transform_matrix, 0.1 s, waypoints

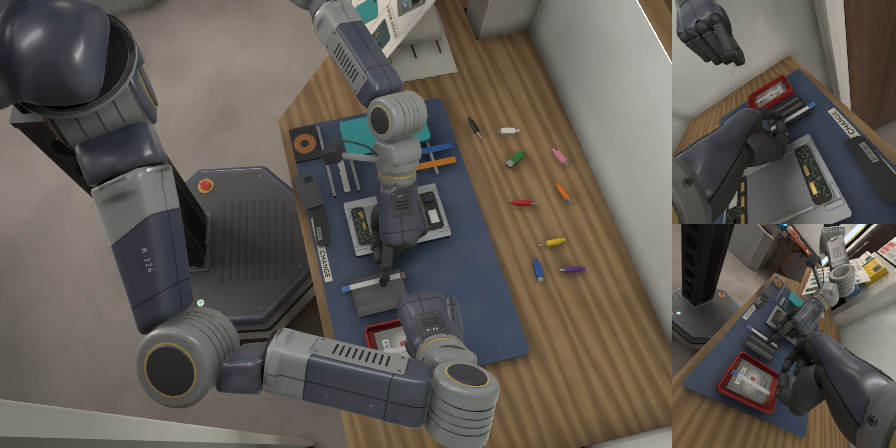R 433 -429 116, 7 1 -100, -14 99 0, 0, tips 17 37 106, 19 54 108, 7 44 67, -10 41 60, -21 41 54. L 402 -262 20, -14 -10 -98, -17 98 -8, 0, tips 33 -78 95, 29 -110 121, 5 -40 64, -10 -37 59, -22 -37 54. Base. Camera 342 -577 920, -2 37 -93, 100 -5 -4
right matrix: -0.988 -0.136 0.071 0.433 -0.135 0.991 0.014 -0.429 -0.073 0.004 -0.997 0.116; gripper: 0.000; thumb: 0.017 0.037 0.106; index: 0.019 0.054 0.108; middle: 0.007 0.044 0.067; ring: -0.010 0.041 0.060; little: -0.021 0.041 0.054
left matrix: -0.975 -0.169 -0.144 0.402 -0.156 0.983 -0.101 -0.262 0.158 -0.076 -0.984 0.020; gripper: 0.000; thumb: 0.033 -0.078 0.095; index: 0.029 -0.110 0.121; middle: 0.005 -0.040 0.064; ring: -0.010 -0.037 0.059; little: -0.022 -0.037 0.054
base: 0.000 0.000 0.000

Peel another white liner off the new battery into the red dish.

right matrix: -0.988 -0.134 0.072 0.433 -0.133 0.991 0.021 -0.428 -0.074 0.011 -0.997 0.115; thumb: 0.018 0.039 0.105; index: 0.019 0.050 0.105
left matrix: -0.973 -0.180 -0.145 0.402 -0.170 0.982 -0.079 -0.260 0.157 -0.052 -0.986 0.014; index: 0.028 -0.102 0.124; middle: 0.005 -0.041 0.064; ring: -0.010 -0.038 0.059; little: -0.022 -0.037 0.055
